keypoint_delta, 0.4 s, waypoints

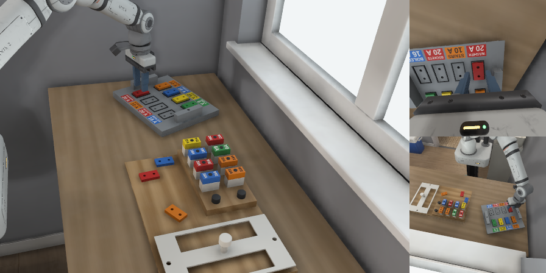R -162 717 1310, 1 100 1, -64 0 77, 36. Camera 776, 4 57 82, 100 -7 0

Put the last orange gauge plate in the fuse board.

R515443446495500492502500508
